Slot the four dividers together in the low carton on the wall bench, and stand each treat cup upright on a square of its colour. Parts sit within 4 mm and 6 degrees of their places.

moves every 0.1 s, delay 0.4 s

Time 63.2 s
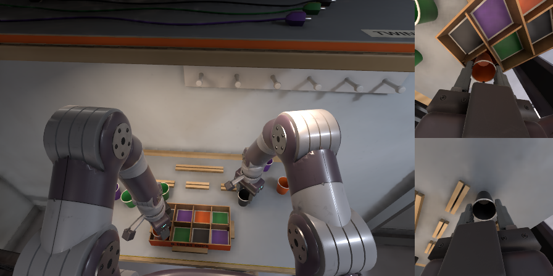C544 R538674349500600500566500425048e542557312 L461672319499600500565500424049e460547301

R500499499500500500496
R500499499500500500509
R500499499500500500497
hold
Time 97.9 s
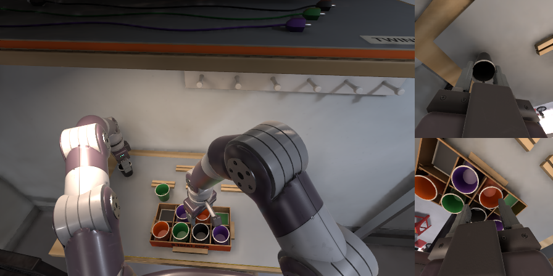C544 R493666329496600503575501566062e520551295 L411674388500600500565500424046e431581331

R458498531
R465499526
R475499518
R485499510
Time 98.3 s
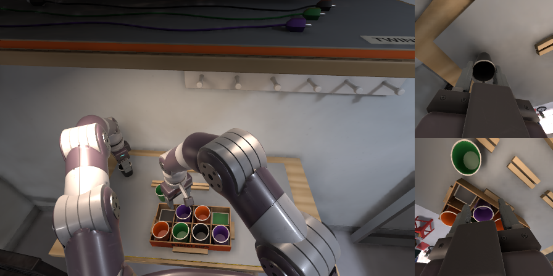C544 R474666343496600504575500566062e510562302 L411674387500600500565500424046e431581331

hold
R499500500501500501500
hold
R501499499
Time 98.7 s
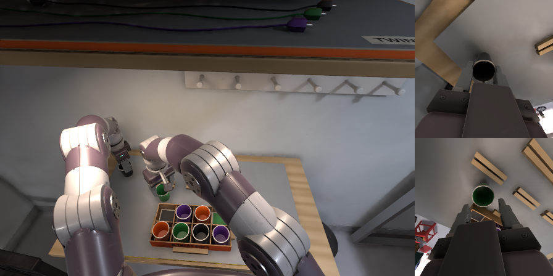C544 R459666355496600504575500566062e502574307 L411674387500600500565500424046e432581331

R502502500
R502511502499500499500
R502519502499500499497
R501522501
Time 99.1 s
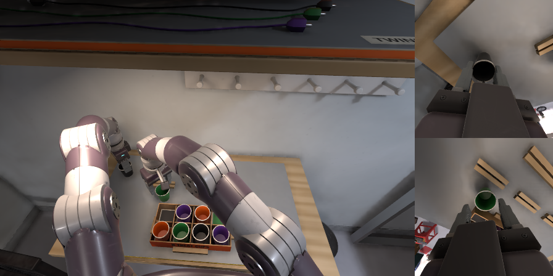C544 R457666356495600505575500566062e501576307 L411674387500600500565500424046e431581331

R501518500500500500500
R501509499500500500497
R501502499
R501499499500500500497
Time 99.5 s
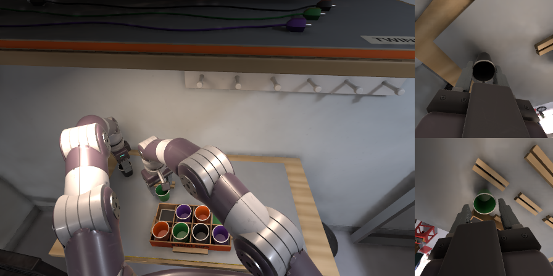C544 R457671357497600504575500566061e500579309 L411674387500600500565500424046e431581331

hold
R501499499500500500497
hold
hold
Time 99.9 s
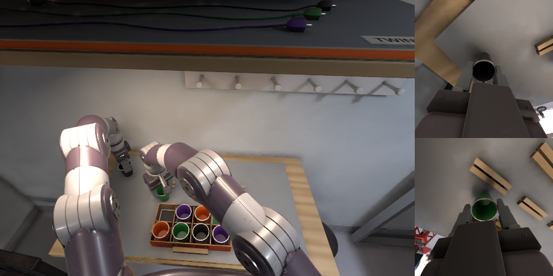C544 R457676357497600503575500566056e500583310 L411674387500600500565500424046e432581331

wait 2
R501499499500500500497
R501499499500500500496
R501499499501500501509
R501499499501500501497
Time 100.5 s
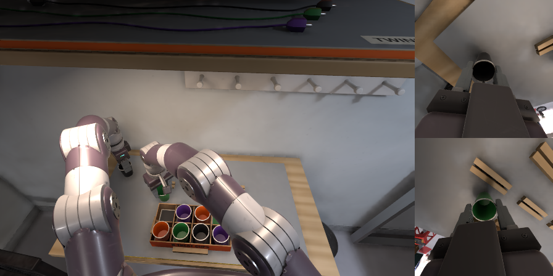C544 R457676357497600503575500566051e500583310 L411674387500600500565500424046e431581331

R501499499500500500500
hold
R500499499500500500496
R500499499500500500509
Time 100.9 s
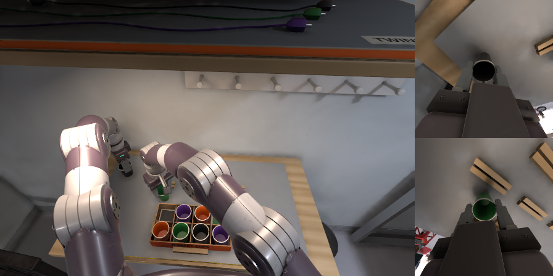C544 R457676357496600504575500566050e500582310 L411674387500600500565500424046e431581331

R501499499500500500497
R501499499500500500496
R501499499500500500509
R501499499500500500497
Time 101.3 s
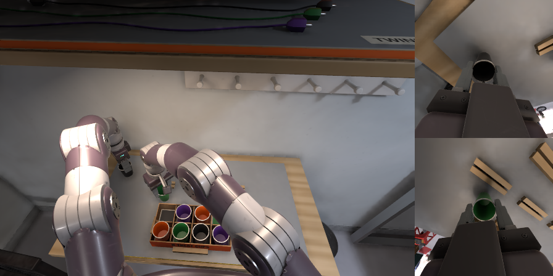C544 R457676357497600503575500566047e500583310 L411674387500600500565500424046e431581331

hold
R501499499500500500509
hold
hold
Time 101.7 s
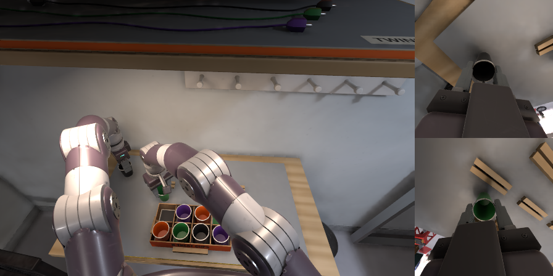C544 R457676357497600503575500566047e499583310 L411674387500600500565500424046e431581331

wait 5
R501491498 L501490499
R502482498 L503481497501500500500
R507469496501500501500 L511468489
R514461493 L521461479
R528462486 L532465468499500500500
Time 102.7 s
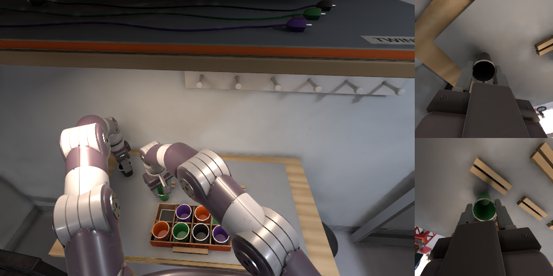C544 R457676357497600503575500566047e499583310 L411674387500600500565500424046e432581331

R542472480 L540476460
R550483477499500499500 L544487457
R552491476 L545493456
R553496476 L545497455499500500500
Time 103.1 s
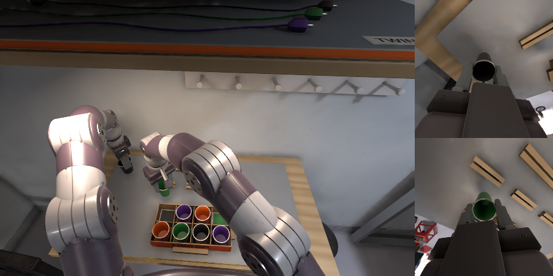C544 R461662355496600505575500566047e503573307 L417660382500600502565502424046e435569325

R553499476 L545498454
R554501475 L546499454
R554501475 L545500455
R551504477 L543502456
